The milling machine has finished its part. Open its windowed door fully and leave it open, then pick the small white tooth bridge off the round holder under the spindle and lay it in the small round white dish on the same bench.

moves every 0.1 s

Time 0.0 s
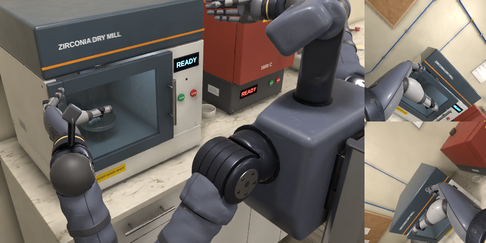C530 R520554502400504495496516599096t515488623i521606624m504606625r487607622l472604602e610570541 L446590434534502594593515466096t515512623i521394624m504394625r487393622l472396602e476670364

hold
R500501500 L500501500
R500505500e500505500 L500505500e500505500
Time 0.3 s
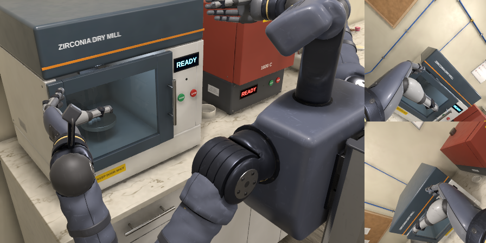C530 R519554502400504495496516599096t515488623i521606624m504606625r487607622l472604602e610570541 L446590434534502594593515466096t515512623i521394624m504394625r487393622l472396602e476670364

R500511500e500511500 L500511500e499511500
R500515500e500516500 L500515500e499516500
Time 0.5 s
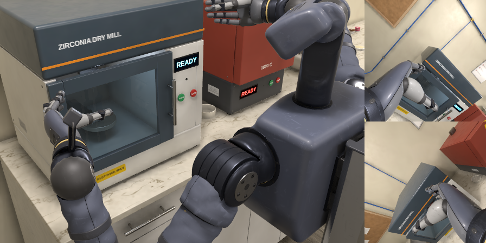C530 R520556502400504495496516599096t515488623i521606624m504606625r487607622l472604602e610572541 L446593434534502594593515466096t515512623i521394624m504394625r487393622l472396602e476672365

R500519500e500519500 L500519500e500519500
R500523500e500522501 L500523500e503523500
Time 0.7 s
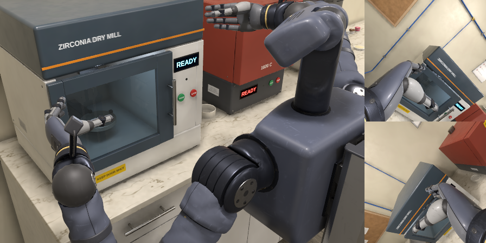C530 R519561502400504495496516599096t515488623i521606624m504606625r487607622l472604602e610576541 L446597434534502594593515466096t515512623i521394624m504394625r487393622l472396602e476676365

R500526501e500523501 L501526500e505525501
R500523500e500522501 L501523500e502523501
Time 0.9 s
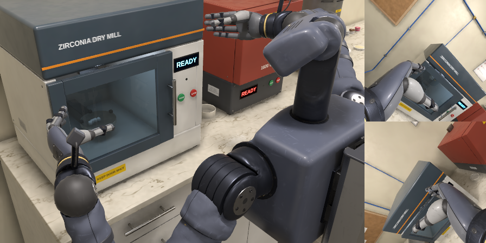C530 R519566502400504495496516599096t515488623i521606624m504606625r487607622l472604602e610582542 L446603434534502594593515466096t515512623i521394624m504394625r487393622l472396602e477682365

R501521500e500521500 L500521500e500521500
R501521500e500521500 L500521500e500520500
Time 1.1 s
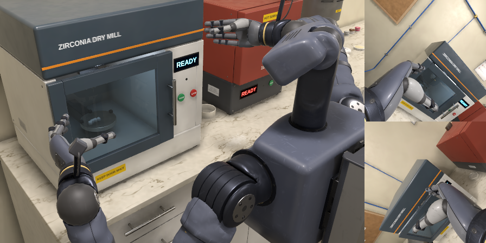C530 R519570502400504495496516599096t515488623i521606624m504606625r487607622l472604602e610586542 L447606434534502594593515466096t515512623i521394624m504394625r487393622l472396602e477687365

R500519500e500520500 L500519500e499520500
R500519500e500519500 L500519500e499519500
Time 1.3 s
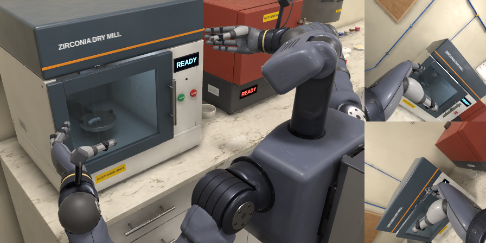C530 R520576502400504495496516599096t515488623i521606624m504606625r487607622l472604602e610591542 L446612434534502594593515466096t515512623i521394624m504394625r487393622l472396602e477691365

R500519499e500519500 L500519500e499519500
R500520500e500520500 L500520500e500520500
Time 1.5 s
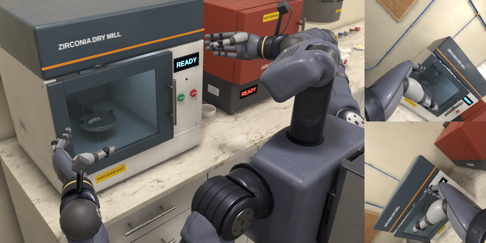C530 R519580502400504495496516599096t515488623i521606624m504606625r487607622l472604602e610595542 L446617434534502594593515466096t515512623i521394624m504394625r487393622l472396602e477696365

R500521500e500520500 L500521500e501521500
R500520500e500520500 L500520500e500520500
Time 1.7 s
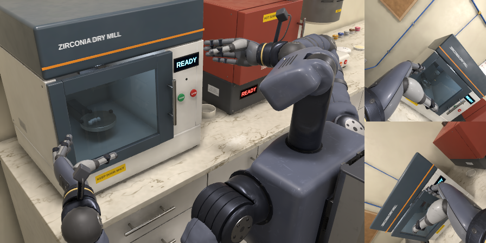C530 R519585502400504495496516599096t515488623i521606624m504606625r487607622l472604602e610600542 L446621434534502594593515466096t515512623i521394624m504394625r487393622l472396602e477700365

R500519500e500520500 L501519500e499519500
R500520500e500520500 L500519500e500520499
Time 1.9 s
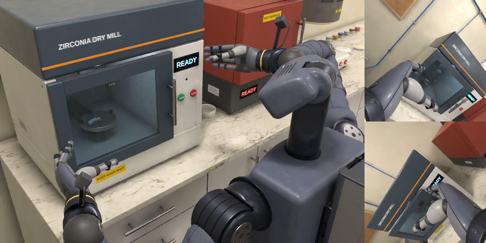C530 R519588502400504495496516599096t515488623i521606624m504606625r487607622l472604602e610604542 L446625434534502594593515466096t515512623i521394624m504394625r487393622l472396602e477705365

R501520500e500520500 L500520500e500520500
R501519500e500520500 L500519500e499519500
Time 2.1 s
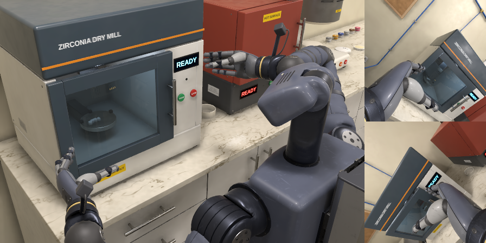C530 R520594502400504495496516599096t515488623i521606624m504606625r487607622l472604602e610609542 L446630434534502594593515466096t515512623i521394624m504394625r487393622l472396602e477709365

R500519500e500520500 L500519500e499519500
R500519500e500519500 L500519500e499519499
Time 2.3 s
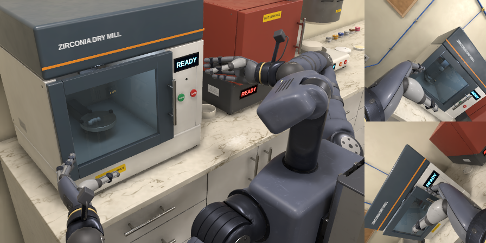C530 R520597502400504495496516599096t515488623i521606624m504606625r487607622l472604602e610613542 L446633434534502594593515466096t515512623i521394624m504394625r487393622l472396602e477714365

R500520500e500520500 L500520500e500520500
R500520500e500520500 L500520500e500520500
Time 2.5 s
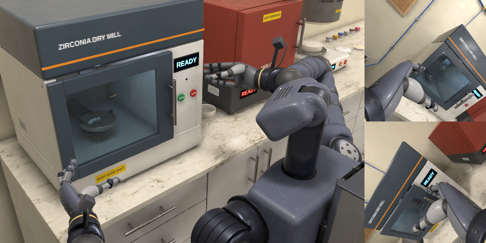C530 R520602502400504495496516599096t515488623i521606624m504606625r487607622l472604602e610618542 L446639434534502594593515466096t515512623i521394624m504394625r487393622l472396602e477718365

R500518500e500519499 L501518500e498519499
R500513500e500517498 L501513500e494515498
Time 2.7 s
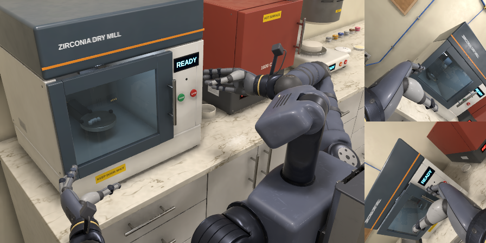C530 R519607502400504495496516599096t515488623i521606624m504606625r487607622l472604602e610622541 L446643434534502594593515466096t515512623i521394624m504394625r487393622l472396602e477722365

R500508500e500511499 L500508500e495509499
hold
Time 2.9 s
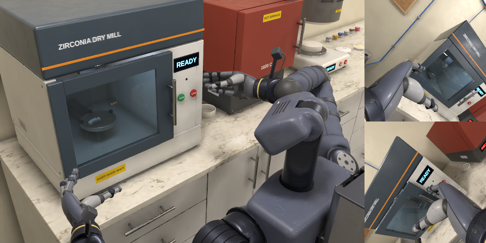C530 R519609502400504495496516599096t515488623i521606624m504606625r487607622l472604602e610625541 L446645434534502594593515466096t515512623i521394624m504394625r487393622l472396602e475724364

hold
hold
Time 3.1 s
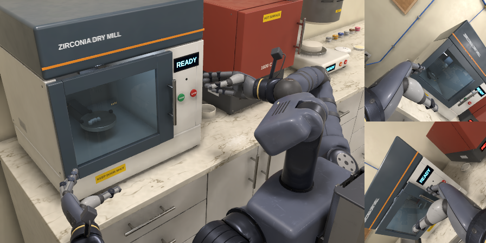C530 R519608502400504495496516599096t515488623i521606624m504606625r487607622l472604602e610625541 L446645434534502594593515466096t515512623i521394624m504394625r487393622l472396602e475724364

hold
hold
Lm500502500
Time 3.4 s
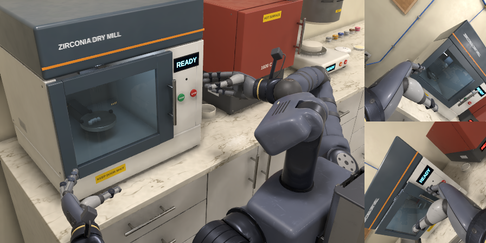C530 R519609502400504495496516599096t515488623i521606624m504606625r487607622l472604602e610625541 L446645434534502594593515466096t515512623i521394624m504394625r487393622l472396602e476725364

Li498500500m500519499r500511501l500502501
Li496500500m500544485r500542494l502524507
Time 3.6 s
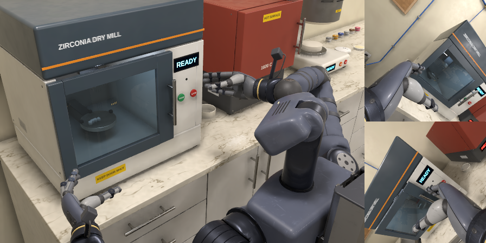C530 R519609502400504495496516599096t515488623i521606624m504606625r487607622l472604602e610625541 L446645434534502594593515466096t515512623i521394624m504399625r487396622l472396603e476725364

Li495500500m501555462r502564467l506554496
Lm502541456r503551448l507561468
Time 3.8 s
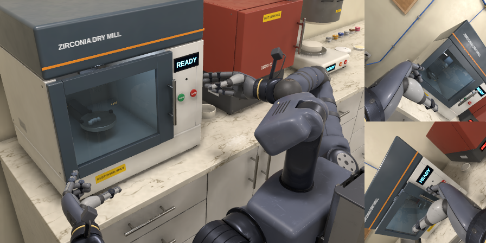C530 R519609502400504495496516599096t515488623i521606624m504606625r487607622l472604602e610625541 L446645434534502594593515466076t515512623i517395624m505447600r488450603l476437606e476725364

Li498500500m502518469l505539455
Lm501504487l501511465
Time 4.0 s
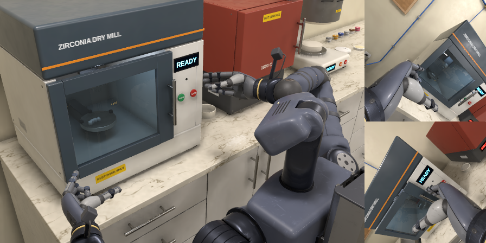C530 R519609502400504495496516599096t515488623i521606624m504606625r487607622l472604602e610625541 L446645434534502594593515466071t515512623i516396624m506456580r490460572l479462570e476725364

Lm501501493l500499483
Lm500500495r500500495
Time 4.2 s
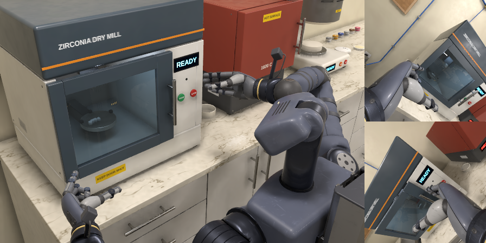C530 R519609502400504495496516599096t515488623i521606624m504606625r487607622l472604602e610625541 L446645434534502594593515466072t515512623i516395624m506456576r490460570l478461562e476725364

Rm500498500
Ri498500500m500481499r500489501l500498501
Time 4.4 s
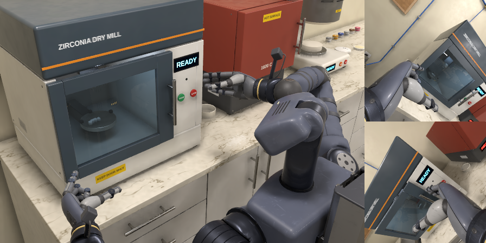C530 R519609502400504495496516599096t515488623i521606624m504606625r487607622l472604602e610625541 L446645434534502594593515466072t515512623i516395624m506456574r490460567l478461560e476725364

Ri496500500m500456485r500458494l502476507
Ri495500500m502445462r502437467l506446496
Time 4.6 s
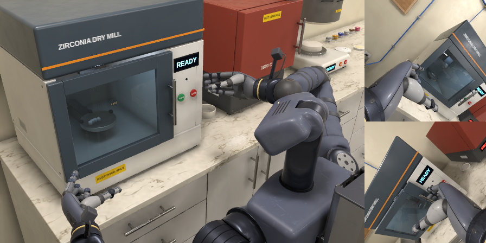C530 R519609502400504495496516599086t515488623i518605624m504573618r487578620l473590608e610625541 L446645434534502594593515466072t515512623i516395624m506456574r490460566l478461560e476725364

Rm502458456r503449447l507439468
Ri498500500m502482469r502476456l505461455
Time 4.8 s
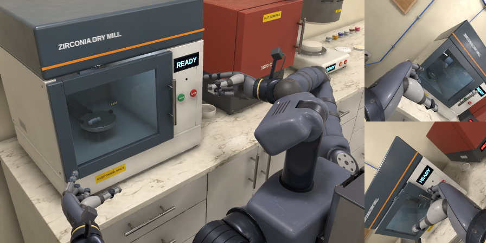C530 R519609502400504495496516599072t515488623i516604624m506545585r490540580l478542587e610625541 L446645434534502594593515466072t515512623i516395624m506456574r490460566l478461560e476725364

Rl501489465
Rm500499494r500500496l500501483
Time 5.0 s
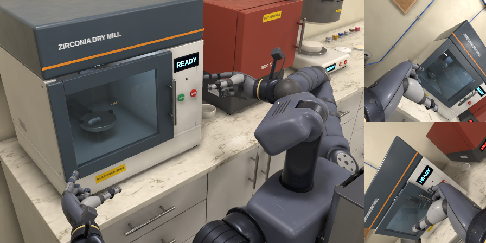C530 R519609502400504495496516599072t515488623i516605624m506544579r490539570l478539564e610625541 L446645434534502594593515466072t515512623i516395624m506456574r490460566l478461560e476725364

Rt500501500i500499500m500500495r500501495 Lt500499500i500501500
R501500501500500499500t500509501i500491501r500501496l501500497 L502497505499502501500t500491501i500509501
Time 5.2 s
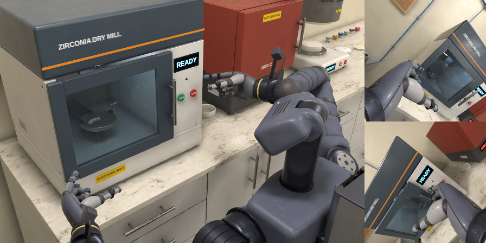C530 R519609502400505495496516599070t515489623i516604624m506544575r490540568l478539560e610625541 L446645434535502594593515465070t515511623i516396624m506456574r490460566l478461560e476725364

R502501502500500498500t500513501i500488501 L504492512498505501500t500488501i500512501
R503501503501500497500t500515501i500485501 L505487519497508502500t500485501i500516501
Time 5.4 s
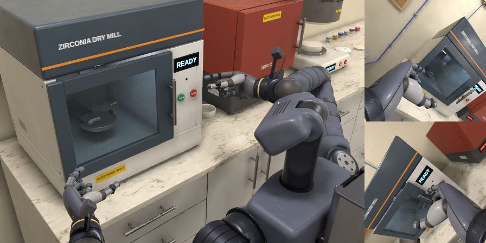C530 R520609502400506495496516599059t515496624i516597625m506544574r490540566l479539560e611625541 L447644437538504593591516462060t515504624i516403625m506456574r490460566l478461560e473722364

R503501505501500496500t500513500i500486500 L507483525496511503500t500487500i500514500
R504502506501501495500t500513500i500487500 L509480529495514503500t500487500i500513500
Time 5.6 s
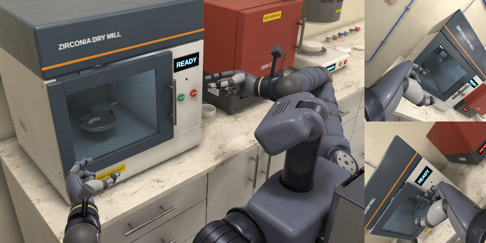C530 R521609504401510495497515599043t515506624i516585625m506544574r490540566l479539560e612625541 L450639444548509587586517451043t515494624i516415625m506456574r490460566l478461560e467716363

R504502506501501495500t500514500i500488500 L511477532495516503500t500486500i500513500
R505502507501501494500t500513500i500488500 L514475534495517503500t500487500i500513500
